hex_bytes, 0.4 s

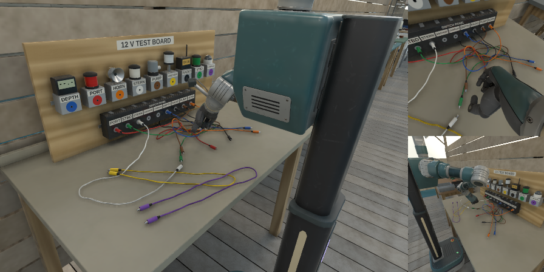R -24 446 895, -45 88 -18, 5 22 97, 14, tips 17 26 106, 17 67 108, 6 43 74, -10 40 66, -22 39 60. Base. Camera 557, 2 46 89, 100 -5 0

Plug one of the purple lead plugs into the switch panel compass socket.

8873B49C786378D55EDAA800800800800800800800800800800800800800800800800800800
